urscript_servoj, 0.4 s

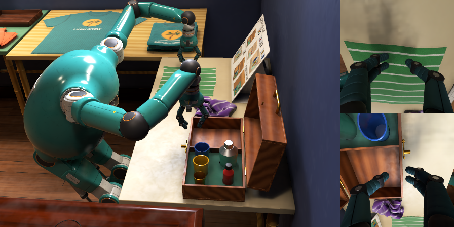R joints 121 69 -65 103 -77 102 64, 510 -176 923, 1 -1 -100, -100 0 -1, 36, tips 0 -27 145, 12 26 147, -12 26 147. L joints 113 113 -82 108 -75 85 20, 434 466 855, -1 0 -100, 100 -1 -1, 35, tips 0 27 145, 12 -26 146, -12 -26 146. Torso joints 324. Base. Camera 640 -1384 1825, -14 81 -57, 99 13 -6
servoj([2.1066, 1.1983, -1.1282, 1.7942, -1.3438, 1.7806, 1.1146]) # right
rq_move(183) # right
set_thumb([0.000, -0.027, 0.145]) # right
set_index([0.012, 0.026, 0.147]) # right
set_middle([-0.012, 0.026, 0.147]) # right
servoj([1.9758, 1.9698, -1.4385, 1.8851, -1.3167, 1.4914, 0.3546]) # left
rq_move(184) # left
set_thumb([0.000, 0.027, 0.145]) # left
set_index([0.012, -0.026, 0.146]) # left
set_middle([-0.012, -0.026, 0.146]) # left
set_torso([0.324])
set_base([0.000, 0.000, 0.0000])

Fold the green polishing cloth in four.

servoj([2.1557, 0.9579, -1.1489, 1.7722, -1.3575, 1.7581, 1.3415]) # right
set_thumb([0.000, -0.026, 0.145]) # right
servoj([1.9743, 1.9734, -1.4394, 1.8894, -1.3185, 1.4865, 0.3550]) # left
rq_move(183) # left
